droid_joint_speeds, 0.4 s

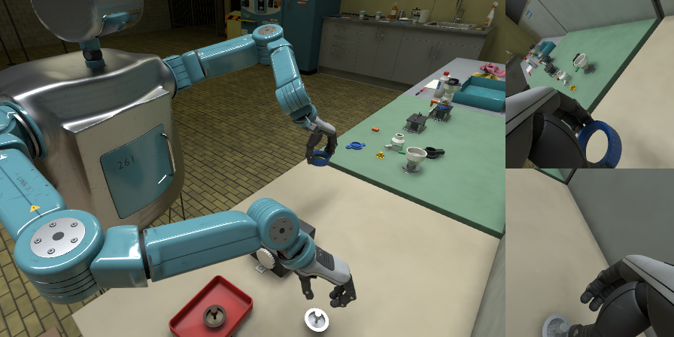R joints 86 18 -86 70 -122 56 -142, 645 -59 932, 0 0 -100, 94 35 0, 30, tips 15 24 124, 21 69 126, 4 69 125. L joints 119 47 -118 110 68 -93 121, 513 312 1011, 0 0 -100, -50 -87 0, 50, tips 15 -14 125, 21 -79 125, 4 -78 125. Torso joints 304. Base. Camera 682 -417 1450, -39 73 -55, 88 47 0

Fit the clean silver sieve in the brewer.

[0.00, -0.01, 0.00, -0.04, 0.01, 0.00, -0.01, 0.69, 0.000, 0.000, 0.000, 0.000, 0.000, 0.000, 0.000, 0.000, 0.000, 0.00, 0.00, 0.00, 0.00, 0.00, 0.00, 0.00, 0.64, 0.000, 0.000, 0.000, 0.000, 0.000, 0.000, 0.000, 0.000, 0.000, 0.000, 0.000, 0.000, 0.000]
